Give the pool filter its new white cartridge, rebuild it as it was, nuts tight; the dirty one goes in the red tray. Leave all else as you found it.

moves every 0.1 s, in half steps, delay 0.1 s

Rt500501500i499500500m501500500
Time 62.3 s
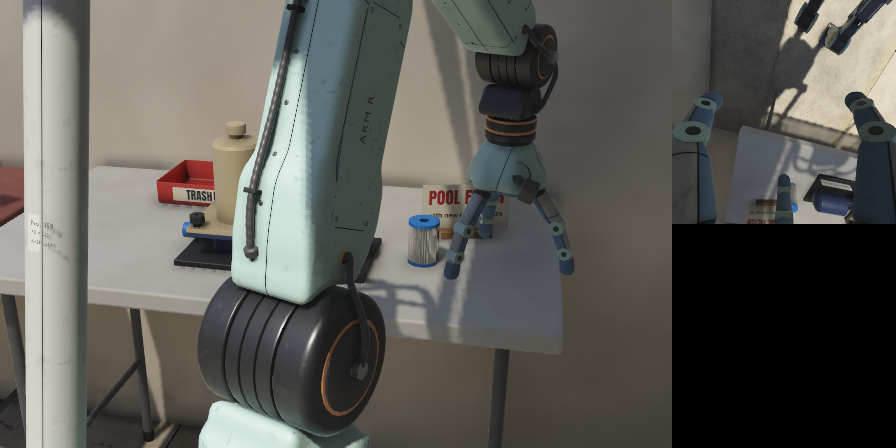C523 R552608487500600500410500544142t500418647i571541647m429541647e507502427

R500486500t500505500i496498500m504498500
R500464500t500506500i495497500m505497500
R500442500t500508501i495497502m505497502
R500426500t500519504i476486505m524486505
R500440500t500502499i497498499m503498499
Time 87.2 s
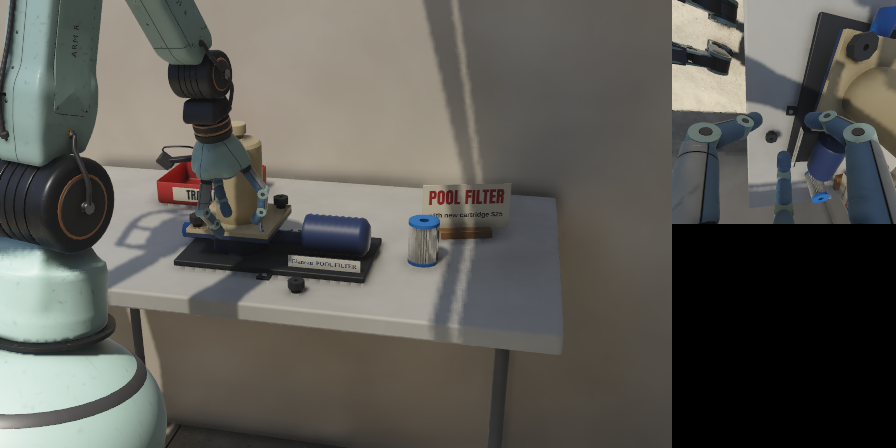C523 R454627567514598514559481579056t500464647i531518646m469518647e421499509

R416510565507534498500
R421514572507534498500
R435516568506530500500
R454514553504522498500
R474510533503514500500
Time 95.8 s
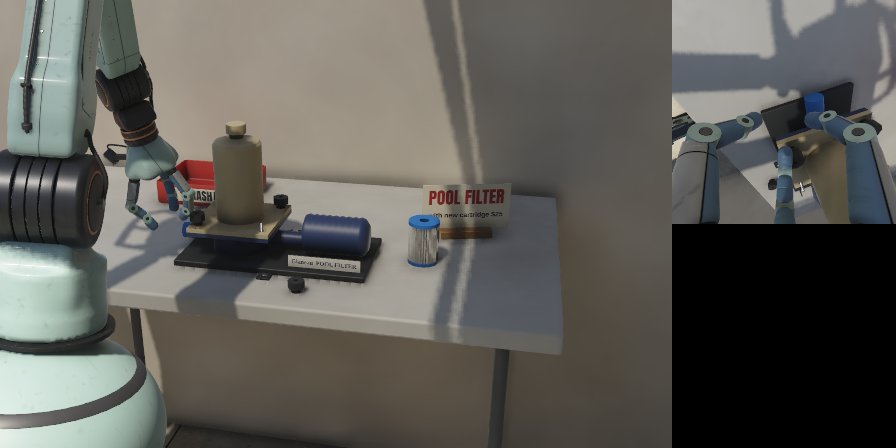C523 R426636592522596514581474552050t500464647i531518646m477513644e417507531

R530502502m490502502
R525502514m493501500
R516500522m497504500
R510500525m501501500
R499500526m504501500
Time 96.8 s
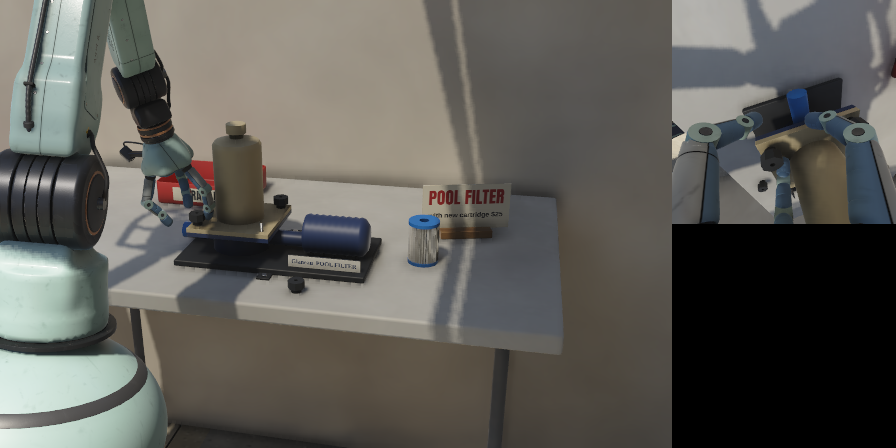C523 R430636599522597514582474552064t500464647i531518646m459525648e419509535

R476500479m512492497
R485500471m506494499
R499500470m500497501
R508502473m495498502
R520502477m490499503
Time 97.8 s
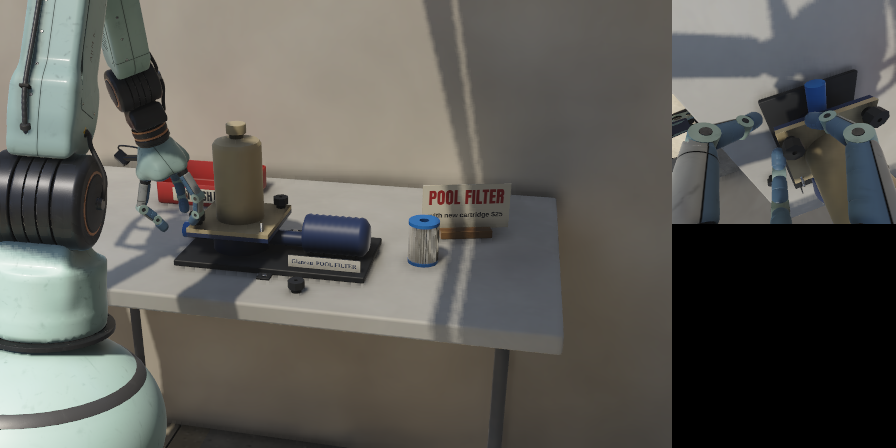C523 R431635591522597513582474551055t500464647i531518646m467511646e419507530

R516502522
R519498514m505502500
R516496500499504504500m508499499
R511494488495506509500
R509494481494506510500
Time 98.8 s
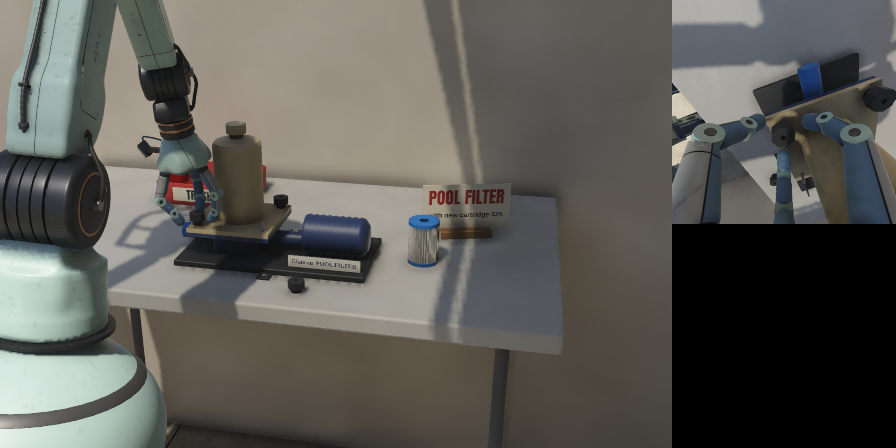C523 R437634591513599507587486547048t500469647i527516646m472517647e422507530

Rt500505500i496498500m504498500
R500502500t500505500i496498500m504498500
Rt500505500i496498500m504498500
Rt500505500i496497500m504498500
Rt500505500i496497500m504498500
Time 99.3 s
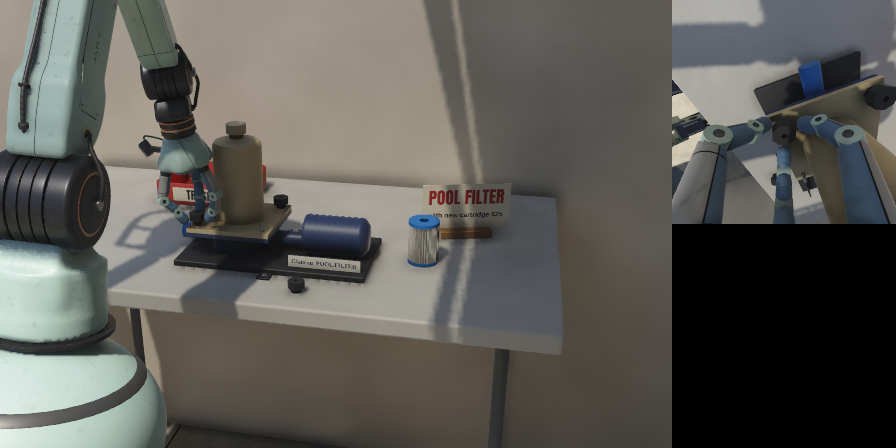C523 R437634591512599507587486547034t500477647i522513646m477513647e423507530

Rt500499500i496497500m504498500
Rt500499500i496498500m504498500
R500500500500498500500i501500500m504497500
R500500500500486500500i501500500m504497500
R500498500500474500500t500504498i495497498m504498498
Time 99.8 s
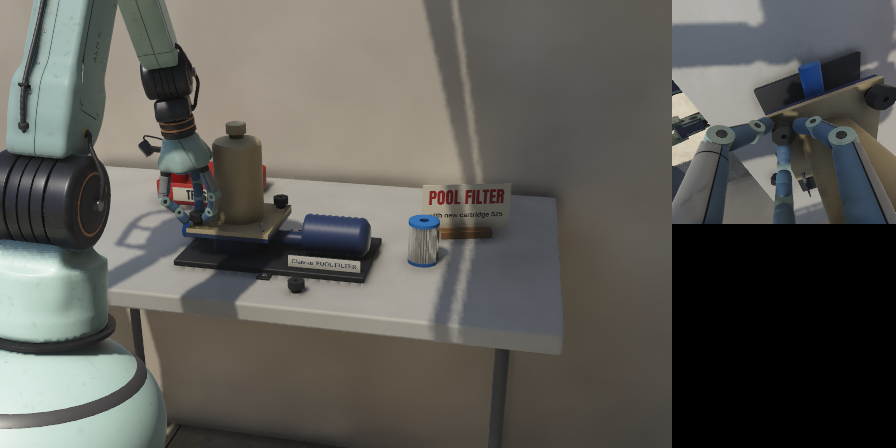C523 R437634591512599507587486547027t500477647i518510647m482510647e423507530

R500494500500470500500t500510496i487493494m510494494
R500492500500470500500t500513495i484491492m514492492
R500496500500482500500
R500498500500494500500i486492493
hold
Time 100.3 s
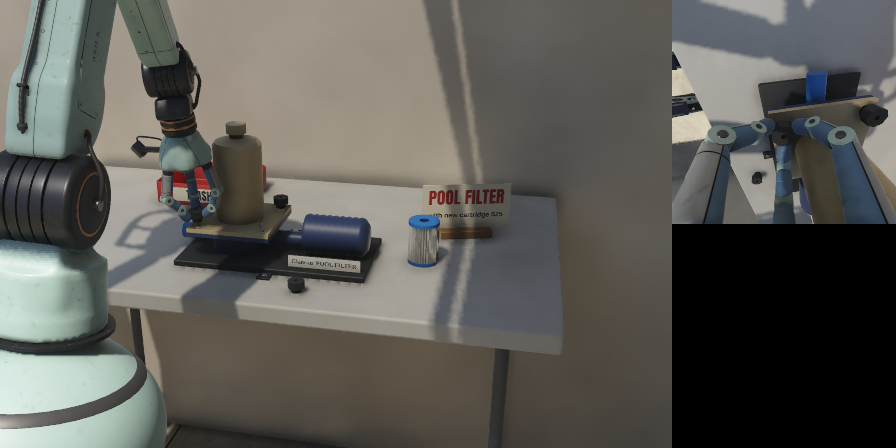C523 R437633591510599509574486566023t500480646i517509646m484509646e423506529

hold
R500498500
R500494500
R500482500
R498474499
R481478491500506500500
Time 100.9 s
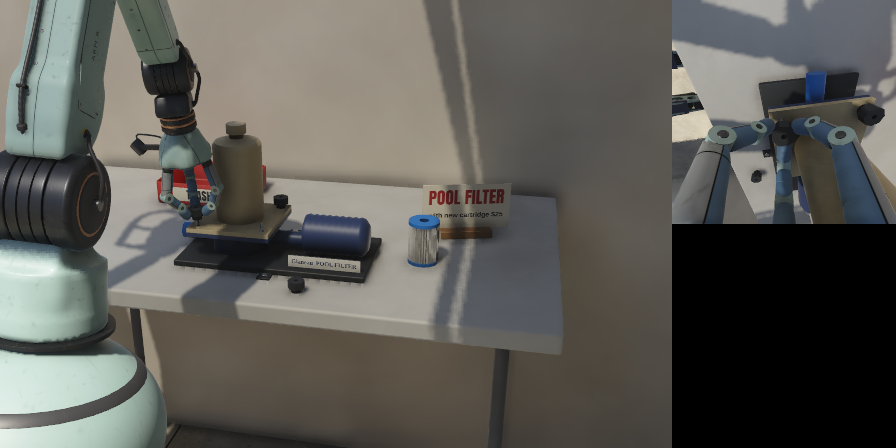C523 R437632591510599509573486566023t500480646i517509646m484509646e422505527

R459490486500512500500
R443516480500516500500
R435542475499518502500
R435558475499520502500
R440562477500520500500t500511495i485492492m514491492
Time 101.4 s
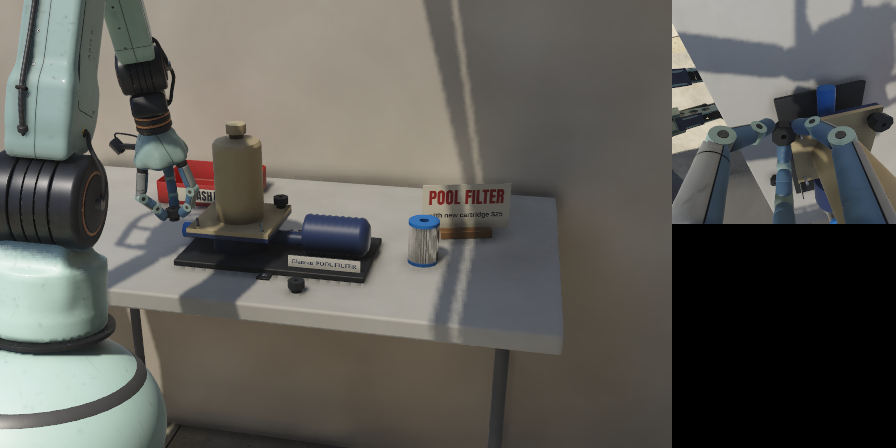C523 R426632587511599508580486558023t500480646i517509646m484509646e419504526

R454566483500518500500i486493493m513491493
R468564488500516500500t500512495i484491492m515490492
R484556494t500514493i482490490m517489490
R494544498t500512495i484491492m515491492
R498528499t500511495i487493493m513492493
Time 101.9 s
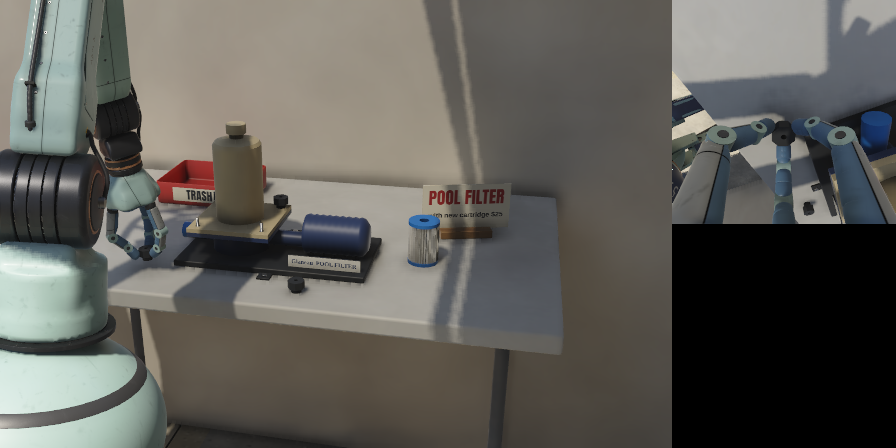C523 R415649583513599506588485545022t500480646i516509646m484509646e415511539

R501514498t500508497i490494495m510494495
Rt500503499i496498499m504498499
R500500500t500499500i501500500m499500500
R500500500t500497500i502501500m497501500
Rt500495500i504502500m496502500
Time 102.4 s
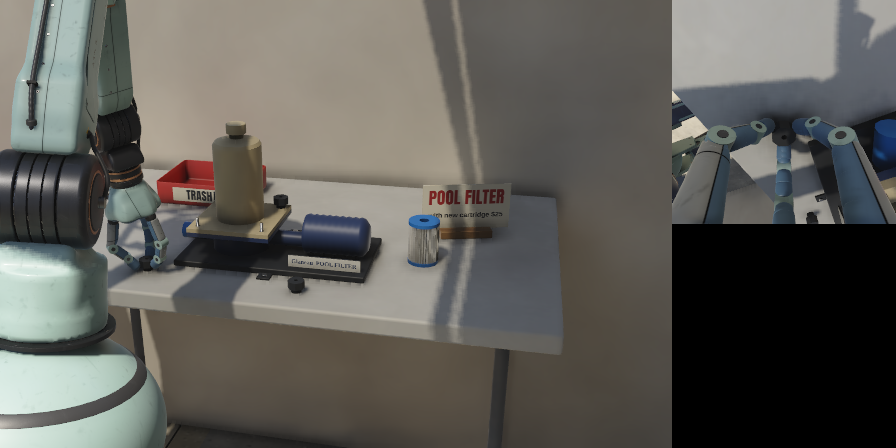C523 R415653583513599507588486545025t500479646i517510647m483510647e415513542

Rt500493500i507504500m493504500
Rt500495500m495503500
Rt500498500i504502500
R500496500t500492500i508505500m492505500
R500490500
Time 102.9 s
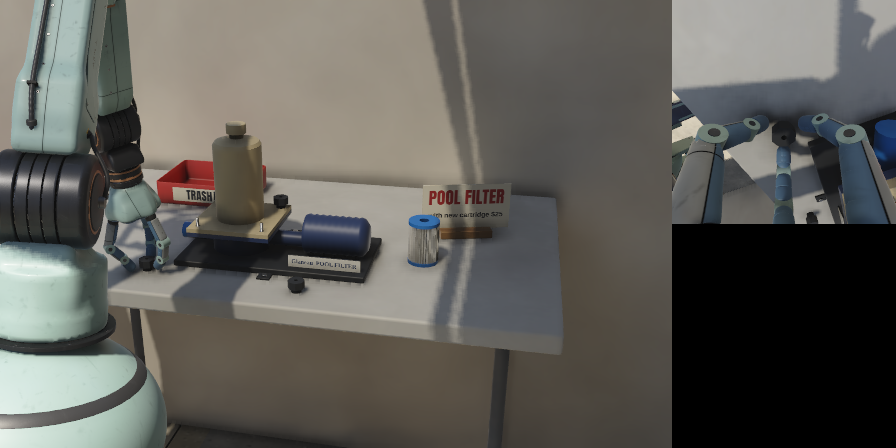C523 R415653583513599507588486546040t500472646i524514646m476513646e415513542

R500480500
R500468500
R503458508497496500500
R507448525490486499500
R510448546484476500500
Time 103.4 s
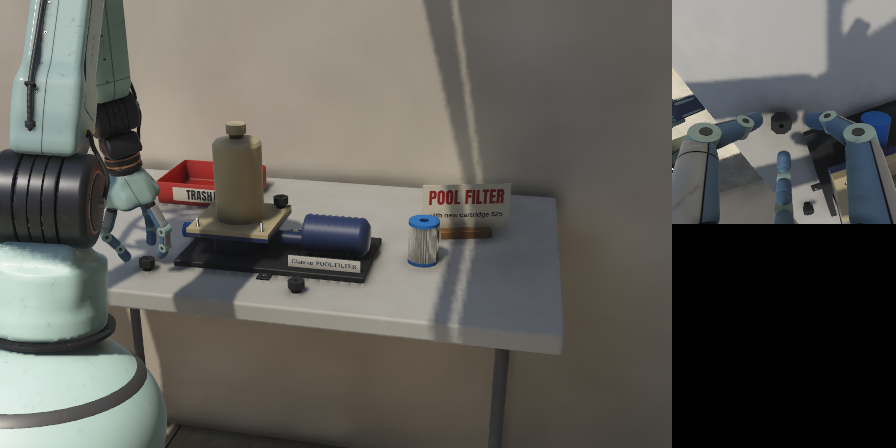C523 R415646583513599506587486547056t500464646i531518646m469518647e416510536

R514460566483472498500
R522474578482472500500
R531478583482470500500
R536480580483470501500
R542480577483470501500
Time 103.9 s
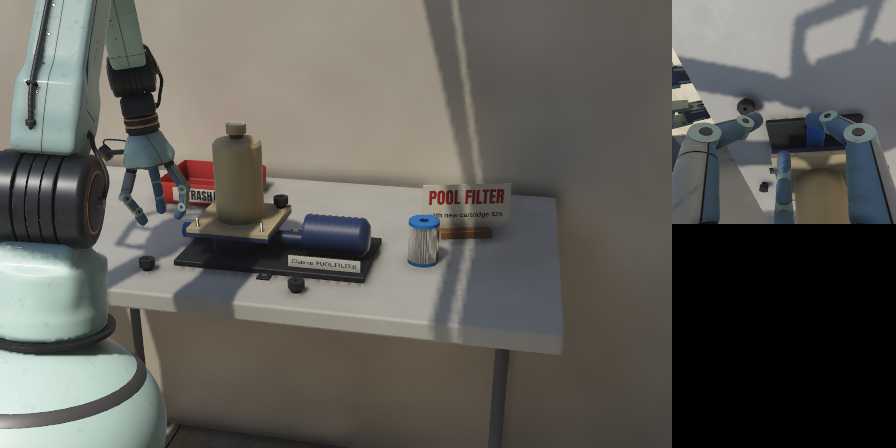C523 R421636600513599493573495568056t500464646i531518646m469518647e417514542

R550480568482472503500
R562482557483472504500
R563484537486474504500
R552490511489480501500
R531496495494488500500
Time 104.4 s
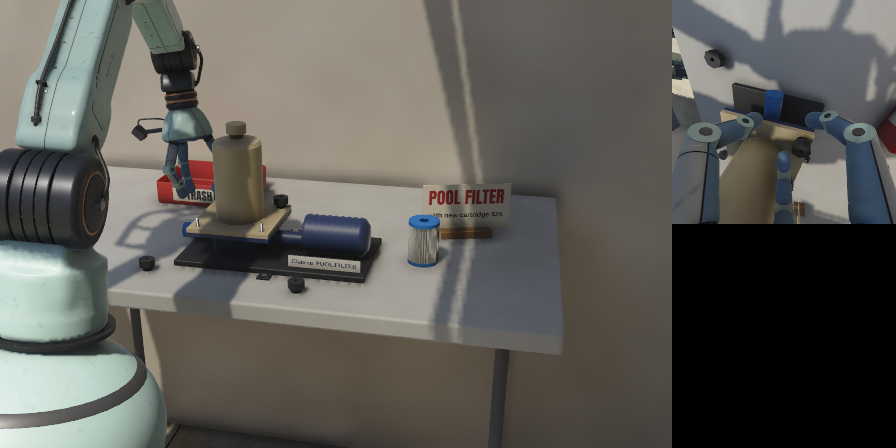C523 R435630616513597480552510585056t500464646i531518646m469518647e422525554

R514500493497494500500
hold
hold
hold
hold
R500516500
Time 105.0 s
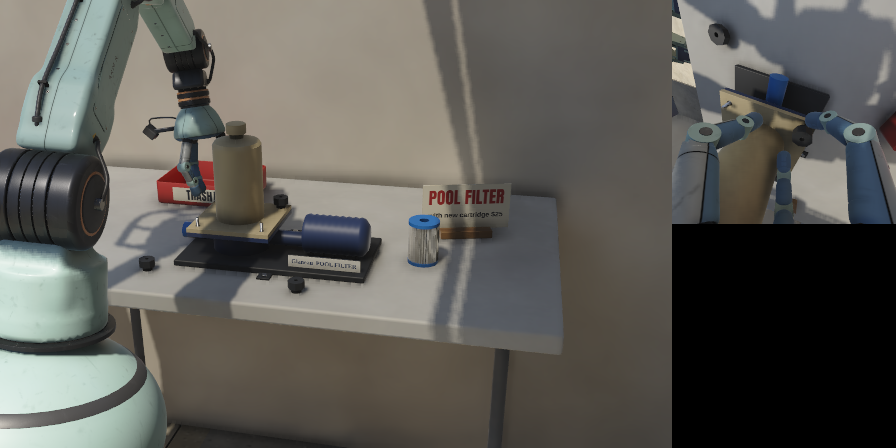C523 R439630615514597478547513587056t500464646i531518646m469518647e423526555

R500532500
R498534499
R496526502
R497514516
R501506530
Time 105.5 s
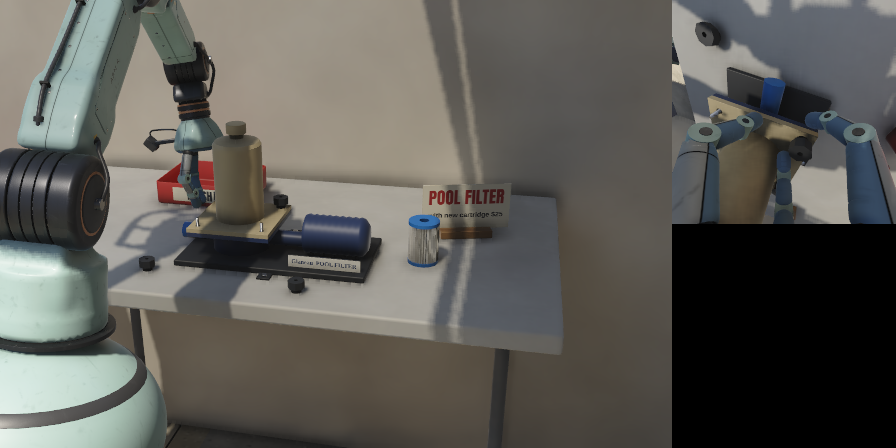C523 R439636615514597478547513587056t500464646i531518646m469518647e423528557

R499500534
R496500531
R485498527
R477500520m507502499
R471500509m509500499
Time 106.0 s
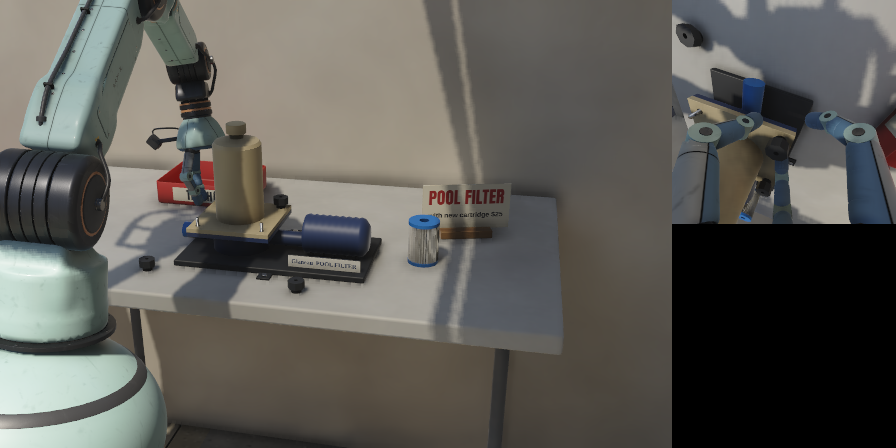C523 R438637623514597478548513587059t500464646i531518646m463518647e423534562

R470500498m510498498
R472498486m510495498
R479498476m508493498
R489498470m506494499
R501500469m501494500
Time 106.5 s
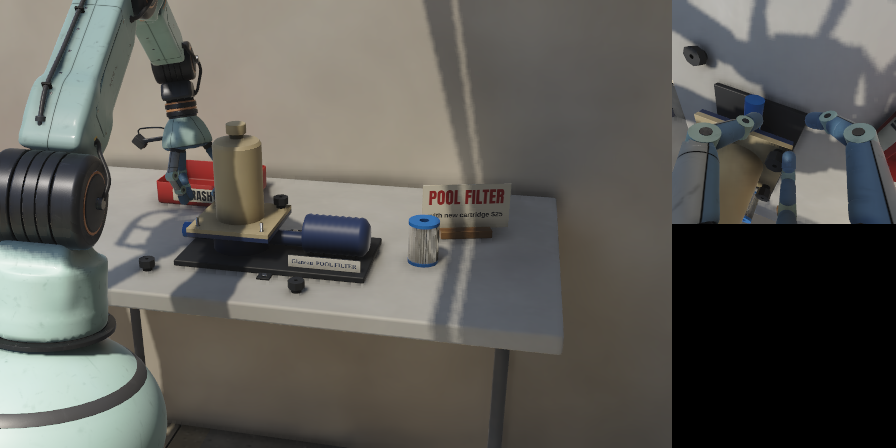C523 R432637622514597478547513587055t500464646i531518646m474523645e420532561

R515502471m496494501
R524504476m491495502
R533504486m484498504
R535506499m479503506
R532506512m478508506
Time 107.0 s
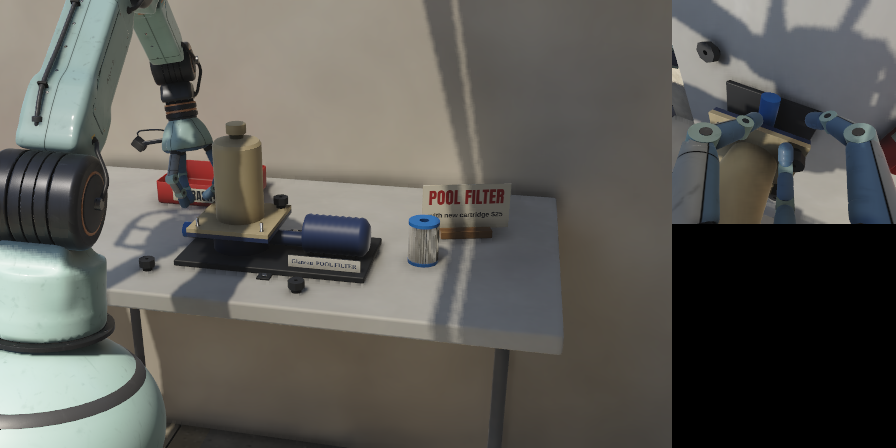C523 R434636616515597479547512587044t500464646i531518646m483508641e421528558

R523504523m480510505
R509502529m487508502
R498500527m498507500
R487498524m507503499
R479500518m510501499
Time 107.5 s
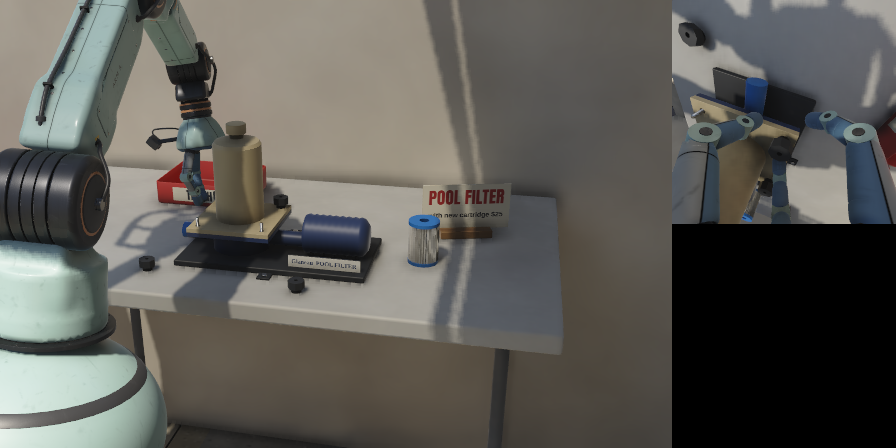C523 R439637622514597478548513587062t500464646i531518646m459517648e423533561

R472500508m508499499
R470500498m509497499
R473500485m509495498
R480500474m509492498
R491500468m507491498
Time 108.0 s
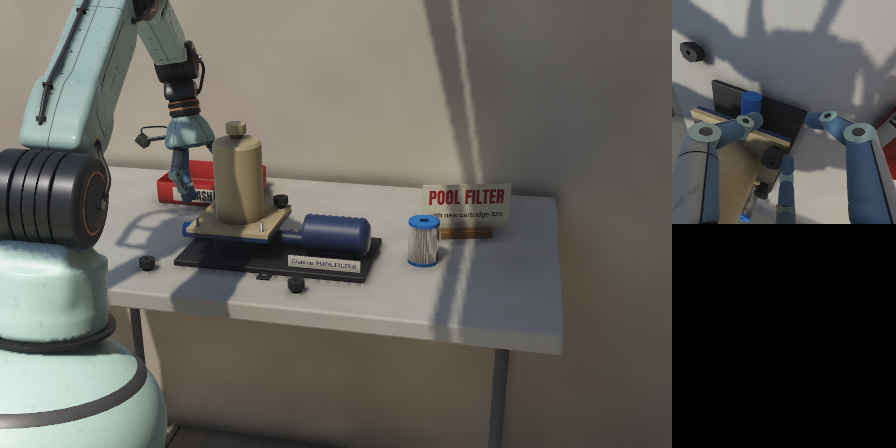C523 R433636623514597478547513587059t500464646i531518646m467525647e420533562

R502500467m501489499
R515502471m495489501
R525504474m490492503
R533504486m486499504
R534504501m484504505
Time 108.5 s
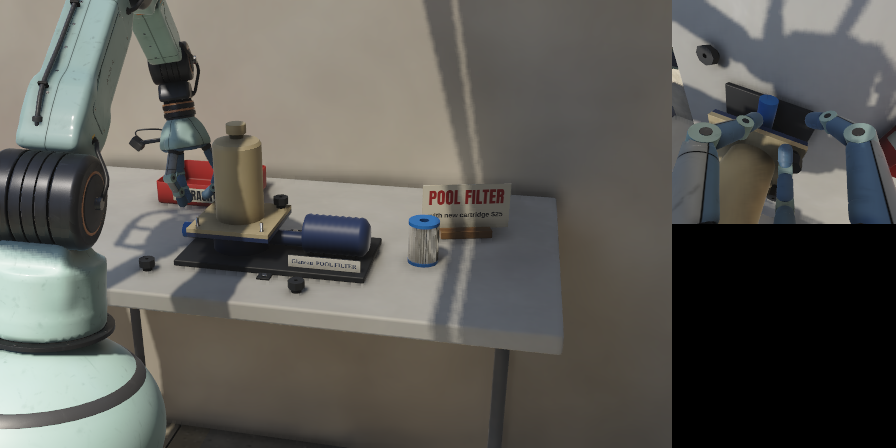C523 R433636617515597478547512587046t500464646i531518646m481510642e421529558

R528504514m485507504
R521502521m488510503
R509500526m494510501
R498500527m500507500
R487500524m504501499
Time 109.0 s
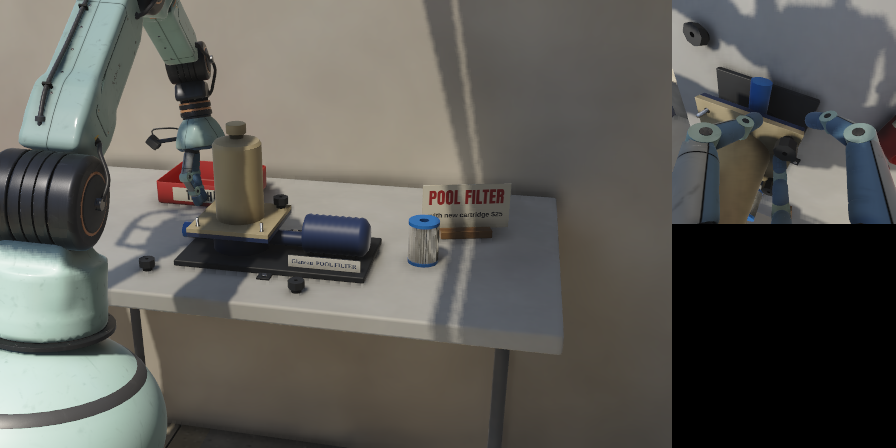C523 R439636620514597478548513587059t500464646i531518646m462516648e423532560

R477500517m506500499
R472500508m508499499
R470500498m510498499
R473500485m510494498
R479500476m510491498
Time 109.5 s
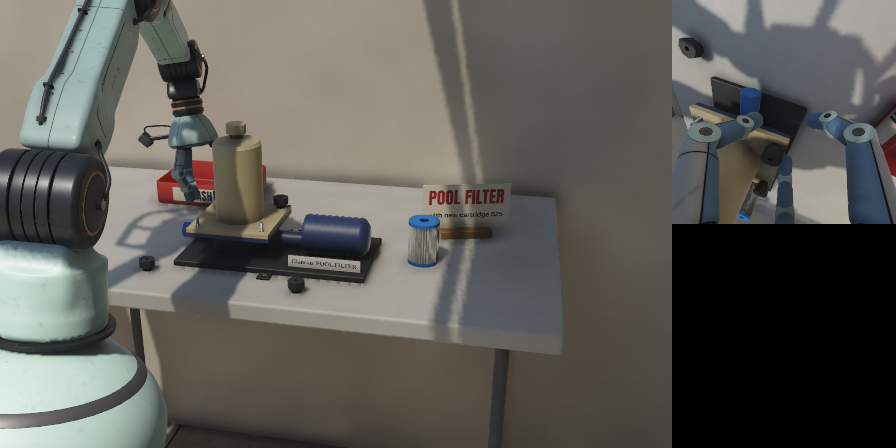C523 R435636624514597478547513587061t500464646i531518646m463524647e421534562

R489500470m508491498
R502500467
R516502469m498493501
R527504476m492495502
R533504486m486498504
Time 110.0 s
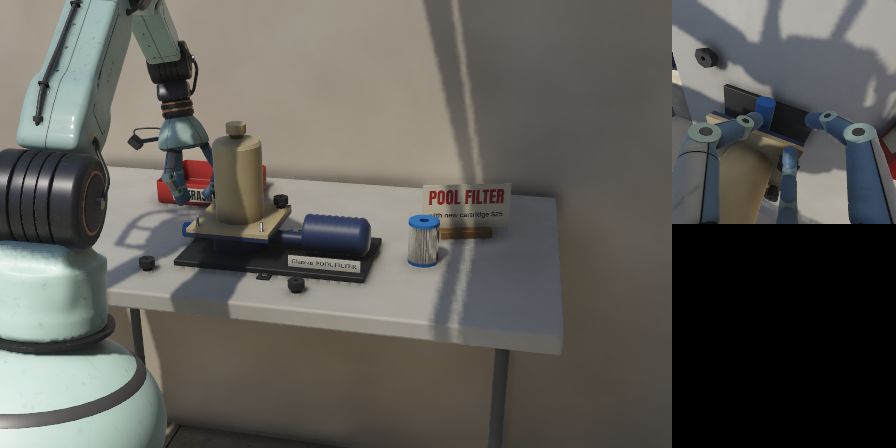C523 R432636618514597479547512588047t500464646i531518646m484517642e420529558

R534506501m481502505
R529506512m481508505
R523504523m484511504
R510500528m490511502
R499500528m496509501
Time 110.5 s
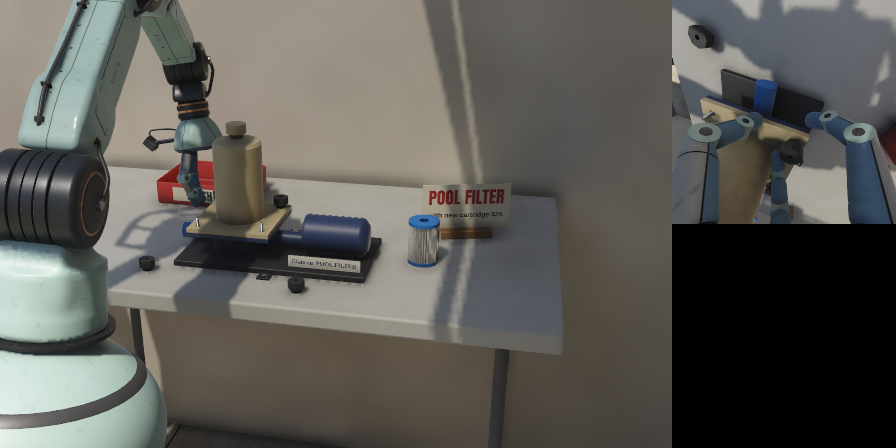C523 R439636619514597478548513587057t500464646i531518646m464512647e423531559

R500500527m505503500
R507500522m508500499
R507500514m507498499
hold
hold
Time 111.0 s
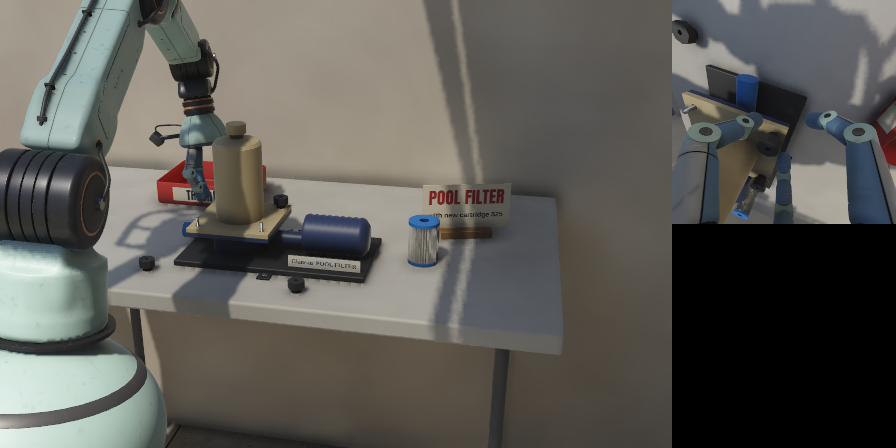C523 R440636625514597478548513587058t500464646i531518646m466519647e423535563

hold
hold
R481500497
R466500494
R463500491
R471500488
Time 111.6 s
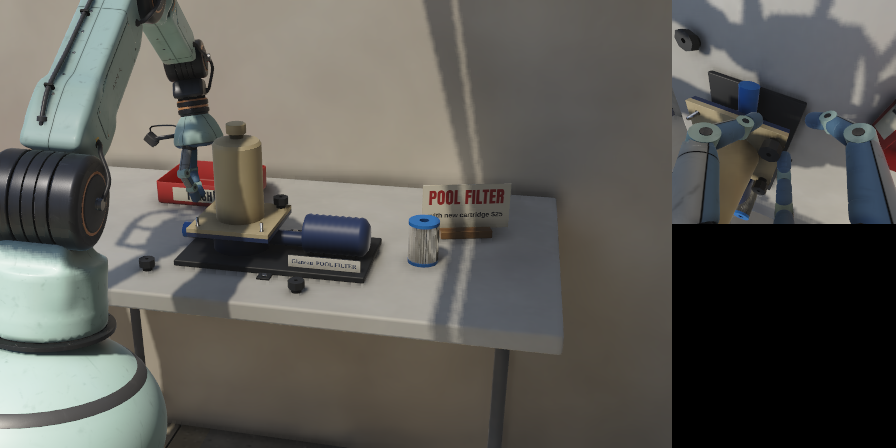C523 R436636624514597478547513587058t500464646i531518646m467520647e422534562

R477500480m504494499
R484500473m505492499
R496500468m504490499
R508500467m499489500
R519504472m493490501
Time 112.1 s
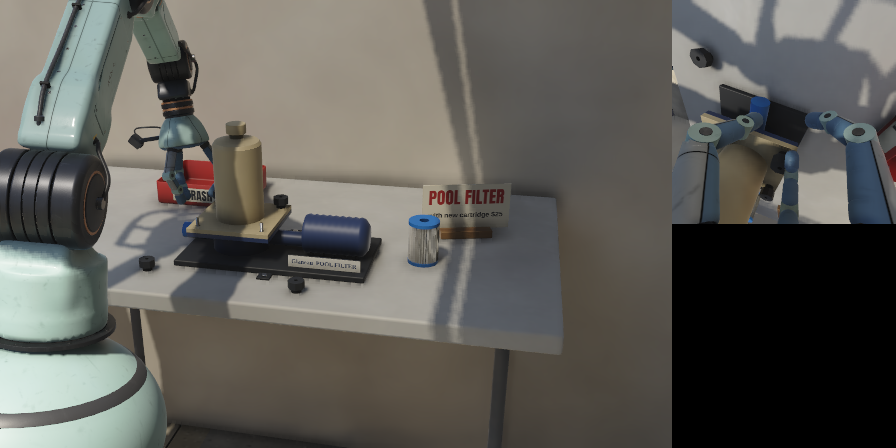C523 R431636620514597479546512588054t500464646i531518646m478525645e420530560

R528506480m487492503
R535506493m482498504
R534506506m481503504
R527504518m483505503
R516502524m488505502
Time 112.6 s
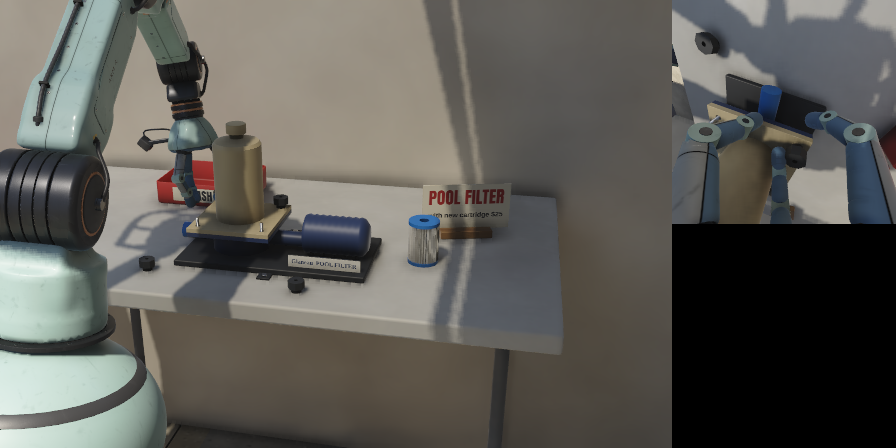C523 R437636617514597478547513587053t500464646i531518646m469509645e422529558

R505500525m500507501
R495500524m507506500
R484500521m509504499
R477500514m507500499
R472500508m509499499
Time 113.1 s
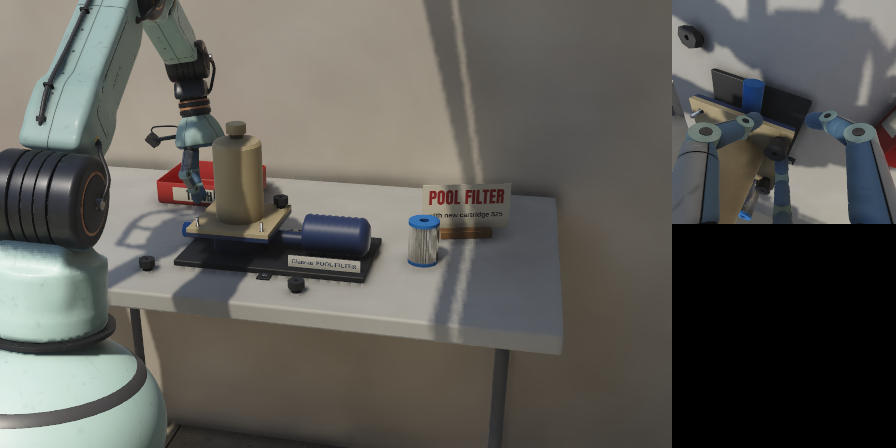C523 R438636623514597478548513587060t500464646i531518646m462519648e423534562

R470500498m510497498
R475500483m510494498
R480500474m509492498
R492500469m506492499
R504500469m500490499
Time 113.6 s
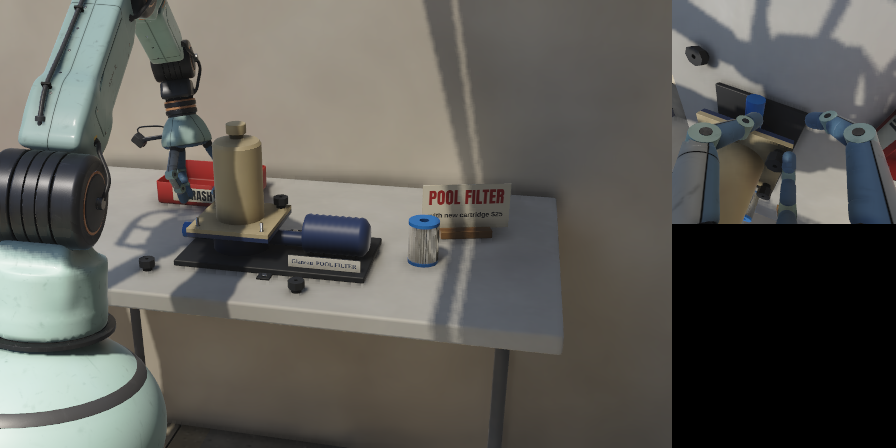C523 R432636623514597478547513587057t500464646i531518646m472524646e420532561

R515502471m495491501
R525504477m489494502
R532504488m485500504
R533504499m484505505
R529504512m485508504
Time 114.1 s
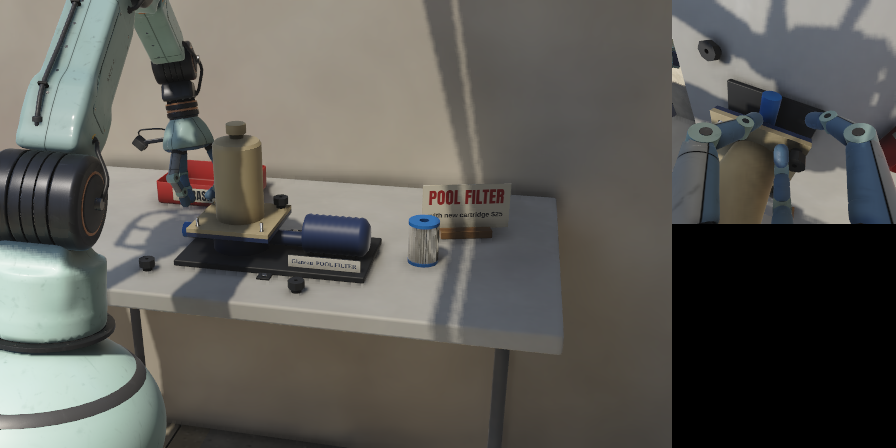C523 R435635616514597478547513587047t500464646i531518646m478507643e421528558

R521504521m489510503
R509500526m494509501
R498500527m500506500
R489500525m503502500
R481500518m506500499
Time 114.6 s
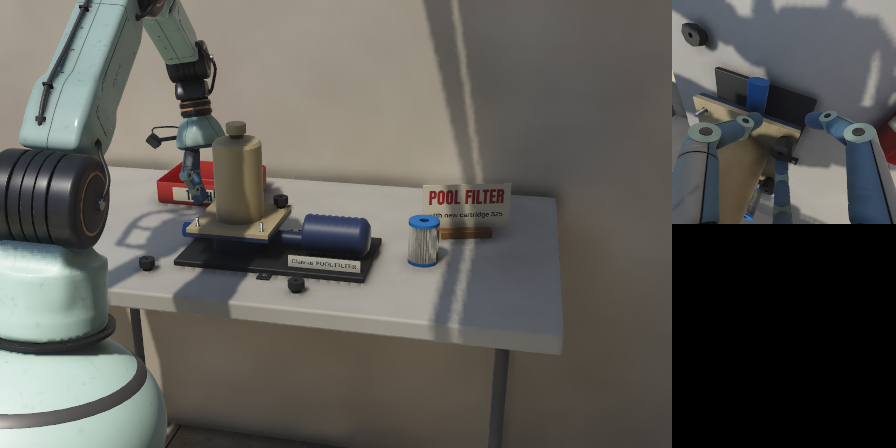C523 R439636621514597478548513587060t500464646i531518646m462519647e423533561

R474500509m507499499
R470500501m508497499
R474500488m508495499
R479500479m508492498
R488500471m507491498
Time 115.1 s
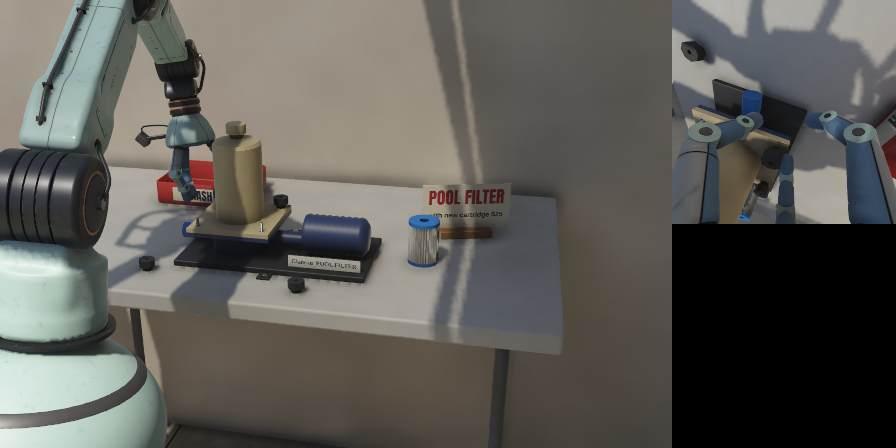C523 R433636623514597478547513587059t500464646i531518646m467525647e420533562

R499500467m503489499
R512500468m497490500
R521502473m492493502
R529504485m488499503
R531504495m489504503
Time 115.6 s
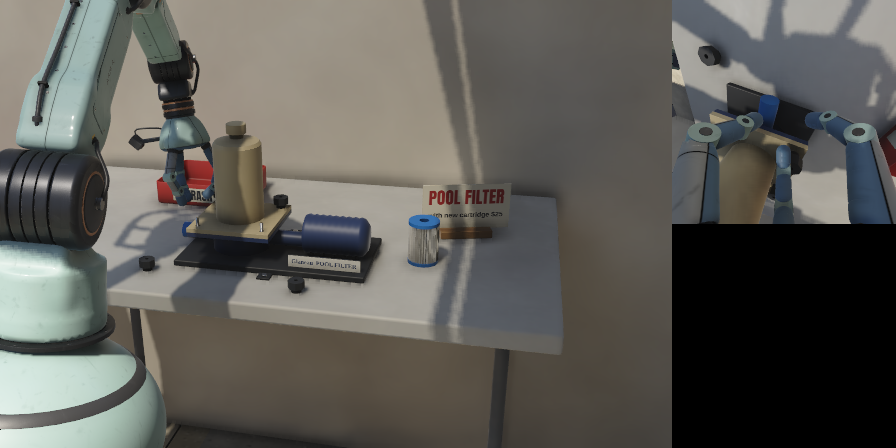C523 R433635617514597478547513587048t500464646i531518646m478510644e420528558

R531502495m490505502
R527500494m493505501
R521496500505504504500m500505500
R521496513509506505500m503504500
R521494518512508505500
